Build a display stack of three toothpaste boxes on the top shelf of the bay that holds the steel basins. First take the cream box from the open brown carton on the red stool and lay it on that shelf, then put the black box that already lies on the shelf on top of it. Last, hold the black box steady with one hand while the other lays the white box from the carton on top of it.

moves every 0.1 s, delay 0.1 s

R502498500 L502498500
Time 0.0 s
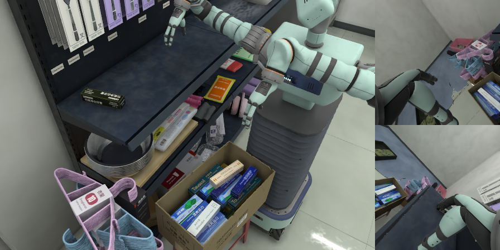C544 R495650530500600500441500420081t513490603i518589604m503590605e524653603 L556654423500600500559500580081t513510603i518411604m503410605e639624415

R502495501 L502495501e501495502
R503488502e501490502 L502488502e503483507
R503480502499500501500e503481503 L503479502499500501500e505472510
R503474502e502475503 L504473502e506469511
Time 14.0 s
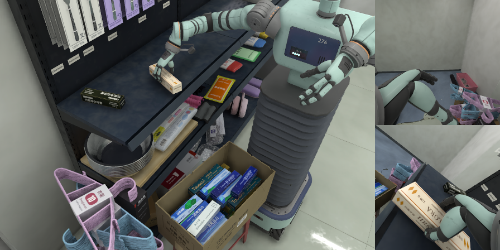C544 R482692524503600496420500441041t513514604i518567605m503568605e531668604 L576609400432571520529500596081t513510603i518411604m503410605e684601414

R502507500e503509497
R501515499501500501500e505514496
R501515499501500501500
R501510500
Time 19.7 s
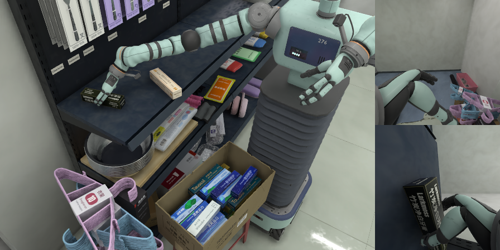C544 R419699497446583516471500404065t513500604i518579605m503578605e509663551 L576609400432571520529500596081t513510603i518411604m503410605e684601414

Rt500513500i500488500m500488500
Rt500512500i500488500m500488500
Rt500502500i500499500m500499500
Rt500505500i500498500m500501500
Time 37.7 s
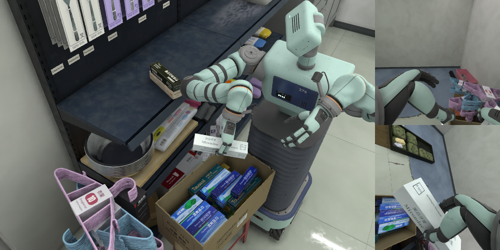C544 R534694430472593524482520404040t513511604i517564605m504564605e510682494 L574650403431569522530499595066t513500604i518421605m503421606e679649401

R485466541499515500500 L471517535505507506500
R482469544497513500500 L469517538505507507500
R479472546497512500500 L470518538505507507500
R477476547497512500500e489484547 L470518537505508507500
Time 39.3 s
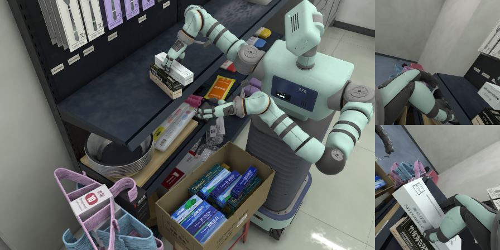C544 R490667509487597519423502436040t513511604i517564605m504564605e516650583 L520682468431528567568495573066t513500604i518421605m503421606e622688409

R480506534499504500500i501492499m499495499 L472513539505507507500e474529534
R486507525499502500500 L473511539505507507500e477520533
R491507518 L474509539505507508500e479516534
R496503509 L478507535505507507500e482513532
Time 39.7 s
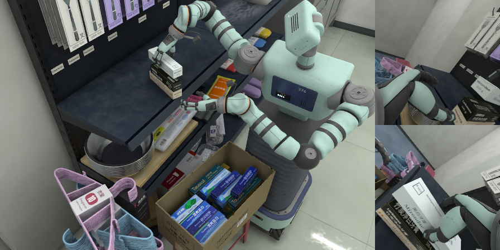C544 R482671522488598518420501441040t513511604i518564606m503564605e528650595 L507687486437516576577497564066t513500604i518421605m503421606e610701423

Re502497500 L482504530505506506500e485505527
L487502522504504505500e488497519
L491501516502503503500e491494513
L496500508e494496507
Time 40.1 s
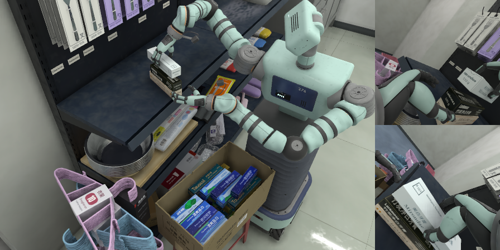C544 R481671523487598518420500441040t513511604i518564606m503564605e531649596 L500690499443506582582499558066t513500604i518421605m503421606e603704435

Le498498502
hold
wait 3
R502498500
R503497499 L502497499500500501500
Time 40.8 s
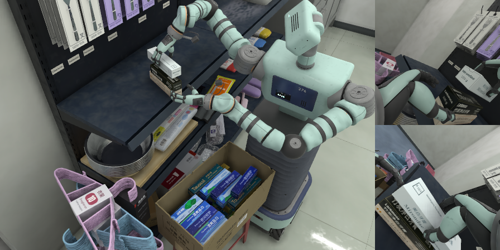C544 R481671523487598518420500441040t513511604i518564606m503564605e531649596 L499690500443506582582499557066t513500604i518421605m503421606e602703436

hold
L502498499
hold
hold
L497498507e494493506
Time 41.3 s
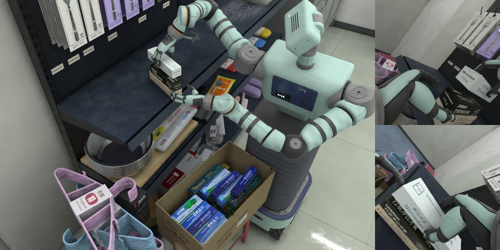C544 R481671523487598518420501441040t513511604i518564606m503564605e530649596 L499690499443506582582500557066t513500604i518421605m503421606e602703436

L493498514e490489511
L492498517e489488514
L492498516e490488514
L494498512e492490512
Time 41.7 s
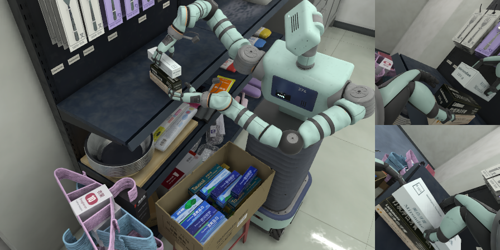C544 R481671523487598518420501441040t513511604i518564606m503564605e530649596 L496690504443505582582500557066t513500604i518421605m503421606e599700440

R502498500 L496498508501499500500e494493509
Le496496505
L501498501
hold
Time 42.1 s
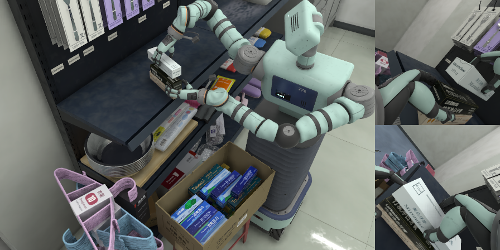C544 R481671523487598518420501441040t513511604i518564606m503564605e530649596 L493690508443505582582500557066t513500604i518421605m503421606e597697443

hold
Lt500497500i500504500m500502500
Lt500491500i500509500m500508500
Lt500488500i500513500m500512500
Lt500488500i500513500m500512500
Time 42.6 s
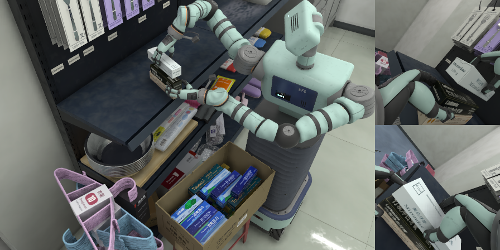C544 R481671523487598518420500441040t513511604i518564606m503564605e530649596 L493690508443505582582500557057t513496605i518427605m504425606e597696443

Lt500489500i500507500m500511500
Lt500496500i500505500m500505500
Rt499512499i499492498m501495499 Lt500501500i500501500m500500499
Lt500496500i500504500m500501499
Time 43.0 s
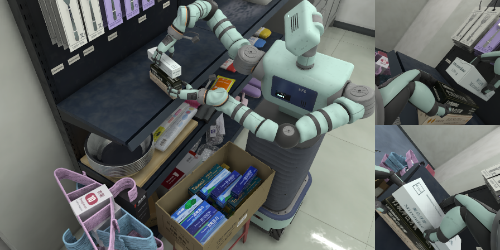C544 R481671523487598518420500441040t513511604i518564606m503564605e530649596 L493690508443505582582500558041t513488605i518435605m504435606e597696443

Lt500490499i500506499m500503499
Lt501487498i500507499m500504499
hold
Rt501514499 Lt501487498i500509499m500506499
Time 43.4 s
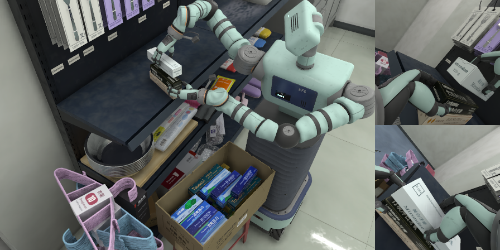C544 R481671523487598518420500441040t512510605i518563605m503564605e530649596 L493690508443505582582499558039t513487605i518436605m504435605e597696443

hold
hold
R502507500
R503516500
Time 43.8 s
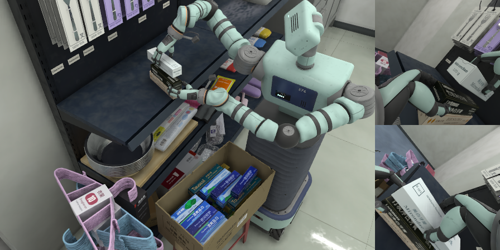C544 R481672523487598518419500441040t512511605i518563605m503564605e530649596 L493690508443505582582500558038t513487604i518436605m503436605e597696443

R503516500501501501500
R502511500
R502505500500500500500
hold
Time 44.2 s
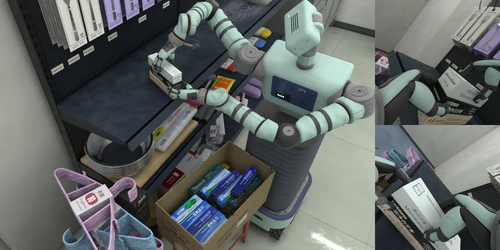C544 R481679523487597519419500441040t512511605i518563605m503564605e532649597 L493690508443505582582500557038t513487605i518437605m503436605e597696443

hold
Rt502513498
Rt501510499i500494499m500496499
Rt500503500i500498500m500499500
Rt500499500i500501500m500501500
Rt500499500i500501500m500501500
Rt500498500i500502500m500502500
Rt500498500i500502500m500502500
Rt500495500i500507500m500507500
Rt500490500i500512500m500512500
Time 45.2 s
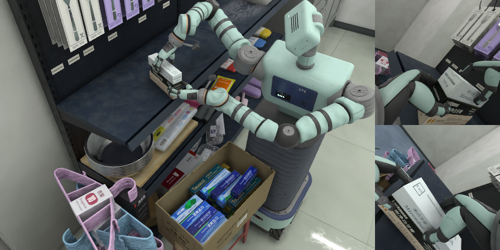C544 R481679523487597519419501441046t512508605i518566605m503566605e532650597 L493690508443505582582499557038t513487604i518437605m503436605e597696443

Rt500490500i500513500m500513500
Rt500493500
hold
hold
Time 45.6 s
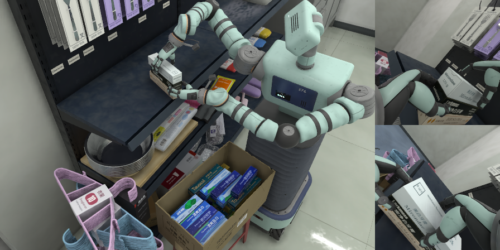C544 R481679523487597519419501441070t512498605i518580605m503580605e532650597 L493690508443505582582499557038t513487605i518437605m503436605e597696443

R501496500
R501484500t501501500
R502470500
R506462498e488498491
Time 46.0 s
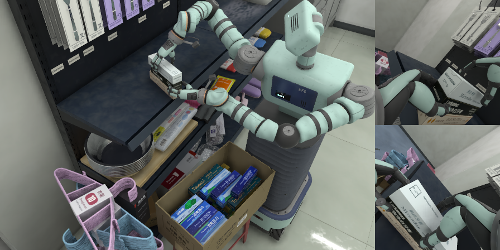C544 R481675523487597519419501441070t512498605i518580605m503580605e532649597 L493690508443505582582499557038t513487605i518437605m503436605e597696443

R509460495e485498488
R511466494e486496487
R511475494
R507485496
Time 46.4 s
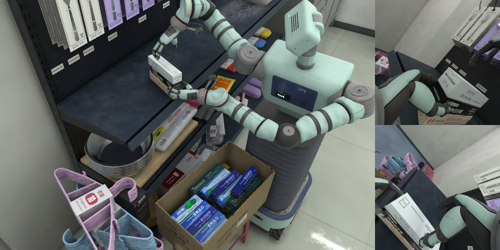C544 R485660521487597518419501441069t513498605i518580605m503580605e527648592 L493689508443505582582500557038t513487605i518437606m503436605e597696443

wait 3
Lt501494499i500504499m500502499
Lt501500500i500501500m500501500
Lt500501500i500499500m500499500
Lt500501500i500498500m500498500
Lt500501500i500497500m500497500
Lt500502500i500497500m500497500
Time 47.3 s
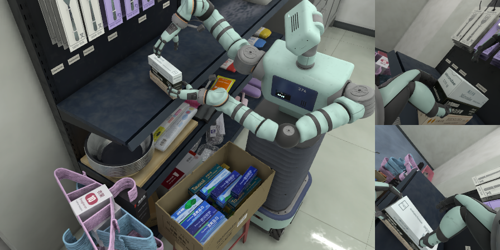C544 R485658520487597519419501441069t513498605i518580605m503580605e525647591 L493690508443505582582500557043t513490604i518435606m503434605e597696443

Lt500508500i500491500m500492500
Lt500512500i500487500m500487500
Li500488500m500488500
hold
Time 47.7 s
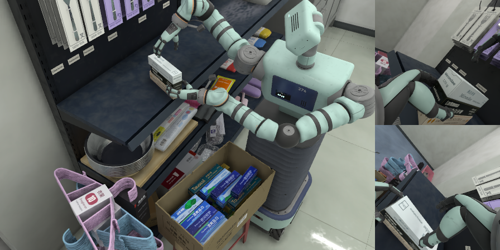C544 R485658520487597519419501441069t513498605i518580605m503580605e525647591 L493690508443505582582500558061t513498605i518424606m503425605e597696443

hold
hold
L506498495
L512497486
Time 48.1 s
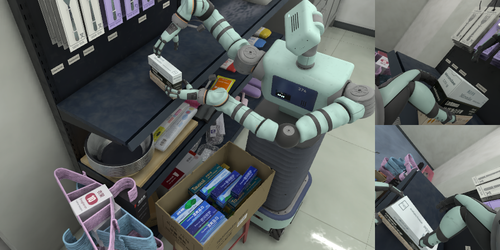C544 R485658520487597519419501441069t513498605i518580605m503580605e525647591 L493689508443505582582500557070t513502604i518420606m503420605e597696443

L518497477
L523496469e518509470
L525496468e521515471
L523496470e521511474
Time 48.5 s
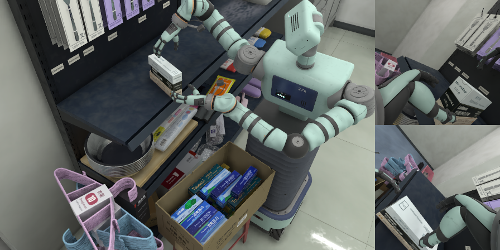C544 R485658520487597519419501441069t513498605i518580605m503580605e525647591 L501689496442505581582499558070t513502604i518420606m503420605e602699433

R502498501 L519496475
L516497480
L511498487
hold
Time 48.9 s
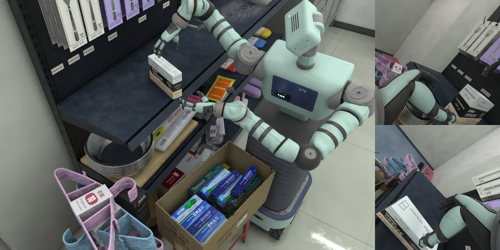C544 R486658520487597519419501441069t513498605i518580605m503580605e526647591 L509688486442505582582500558070t513502604i518420606m503420605e611702423

L502498499
hold
hold
hold
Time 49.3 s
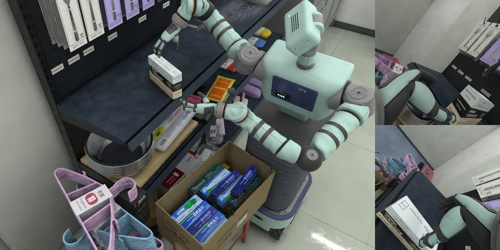C544 R485658520487597519419501441069t513498605i518580605m503580605e526647591 L509688485443505582582499558070t513502604i518420606m503420605e612702422

hold
hold
hold
hold
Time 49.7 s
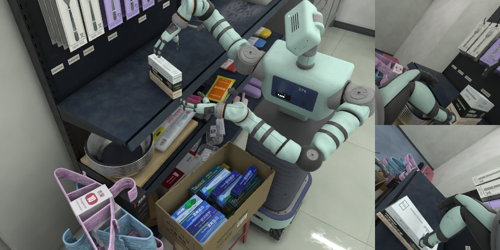C544 R485658520487597519419501441069t513498605i518580605m503580605e526647591 L509688485443505582582500558070t513502604i518420606m503420605e612702421

done
